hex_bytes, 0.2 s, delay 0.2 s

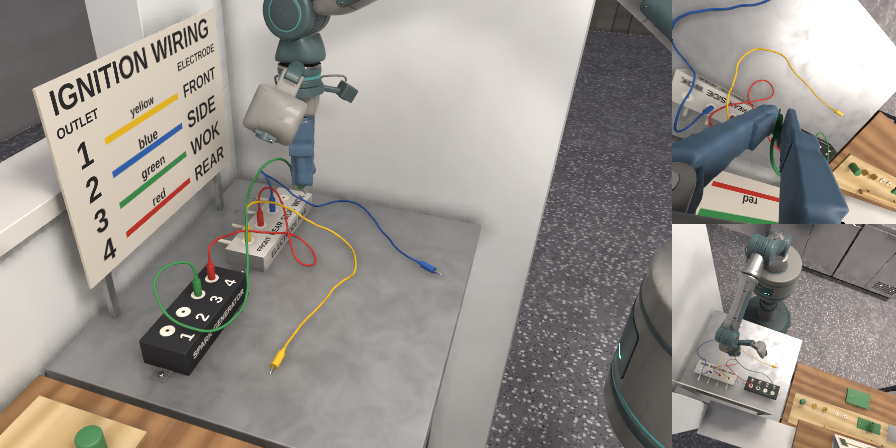R -47 447 807, 1 99 -12, -6 -12 -99, 10. Camera 1499, 1 55 83, 100 -1 0

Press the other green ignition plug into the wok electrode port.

763596879887657934FEA
